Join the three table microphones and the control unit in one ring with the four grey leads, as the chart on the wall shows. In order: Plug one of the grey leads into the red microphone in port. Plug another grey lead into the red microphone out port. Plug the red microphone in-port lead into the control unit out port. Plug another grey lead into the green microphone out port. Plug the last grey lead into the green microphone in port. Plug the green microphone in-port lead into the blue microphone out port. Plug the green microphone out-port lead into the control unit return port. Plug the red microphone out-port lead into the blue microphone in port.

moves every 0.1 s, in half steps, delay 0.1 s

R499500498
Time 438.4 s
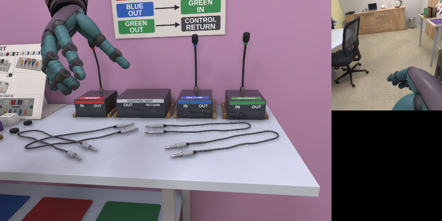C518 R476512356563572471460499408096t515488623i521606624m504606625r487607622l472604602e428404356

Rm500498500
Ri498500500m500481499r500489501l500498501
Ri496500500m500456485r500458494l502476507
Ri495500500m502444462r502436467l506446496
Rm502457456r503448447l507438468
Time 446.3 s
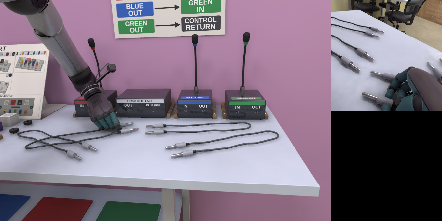C518 R459579460542590513529500404001t518534606i519557608m506544565r490541558l479540553e424477412

R490474500501490502500t501509496i502490495m500501498l500501499
R481466502501482502500t501507497i502492496r499501499l500501499
R470466504503472500500
R457468507503458500500t501507496r499501499
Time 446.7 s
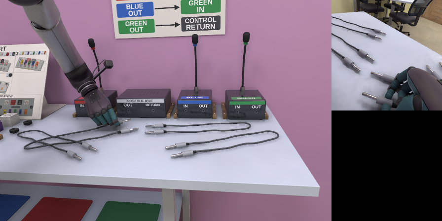C518 R456576460541590516536501407002t518534606i519557608m506545563r490542557l478542551e424473412

R445470511503448500500r500501499
R435474512501440502500t501509495i501490494
R429480514501436502500t501508496i501492495
R423484513501432502500i501491495
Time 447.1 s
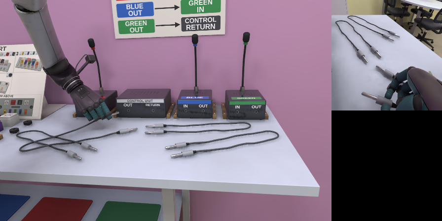C518 R446571463533590529563502422002t518534606i519557608m506545563r490543556l478542551e421461411

R419488514500432500500t501510495i502490494
R415494515500432500500t501507496i501492495
R416498514499436498500
R422504515499444498500
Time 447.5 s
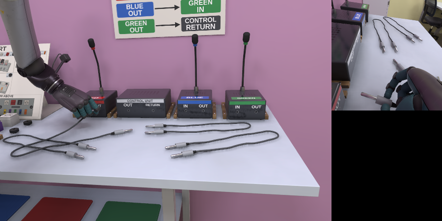C518 R432569466519590540589502454002t518534606i520557608m506545563r490543556l478542551e416452411

R432508514500452497500
R447514517500464497500
R461516519499474498500
R479512512
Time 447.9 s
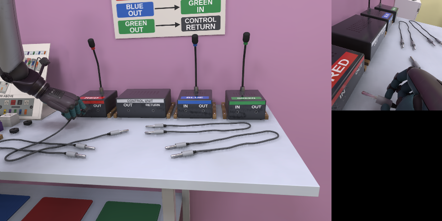C518 R420571469509590543598500480002t518534606i519557608m506545563r490543556l478542551e410450412

R491506505500494500500
R499502498
hold
hold
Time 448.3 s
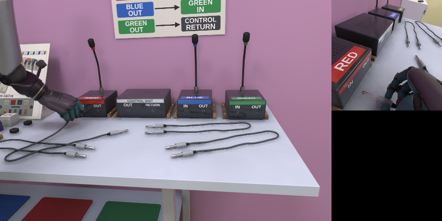C518 R418573471507590543599500484002t518534606i519557608m506545563r490543556l478542551e408451413

hold
hold
R502496496
hold
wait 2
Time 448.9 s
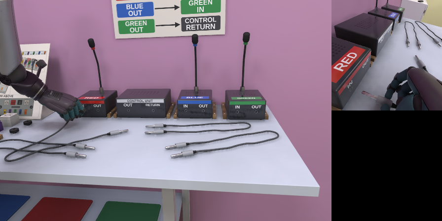C518 R418572471507590543599500484002t518534606i519557608m506545563r490543556l478542551e408451412

R502500499
R504502505
R503506510
R505508516
R505508519
R505504519
